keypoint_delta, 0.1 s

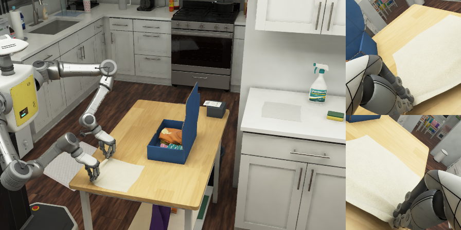R -411 1209 1691, 1 100 0, 97 -1 -25, 0, tips 17 40 136, 25 51 135, 7 53 136, -11 51 132. L -363 1209 1889, 1 100 0, -97 1 25, 0, tips 17 -43 135, 25 -50 134, 6 -53 136, -11 -51 132. Base. Camera 1245, 0 45 89, 100 0 0

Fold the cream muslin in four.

R479501507495499500504500498t502517495i498494498m500496498 L479500505499499501499499501t502489496i498505498m500504498r500500500 B500500500
